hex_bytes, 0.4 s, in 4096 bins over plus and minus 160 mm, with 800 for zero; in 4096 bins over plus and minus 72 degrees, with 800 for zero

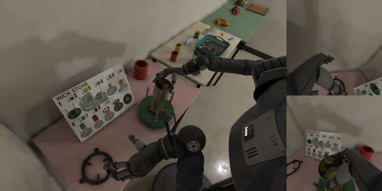R 163 588 561, -42 76 -50, -77 0 64, 91, tips 15 -10 124, 21 101 126, 4 93 125, -13 94 121, -27 93 108. L -25 486 165, -64 64 42, 54 0 84, 96, tips 15 12 123, 21 -106 124, 4 -106 125, -13 -107 122, -28 -104 102. Camera 1621, 7 77 63, 100 -10 0

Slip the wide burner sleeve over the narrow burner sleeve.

6F97EF923800800800356800800800800800800800800800800800800800800800800800800800800800000800800800800800800800800800800800800800800800
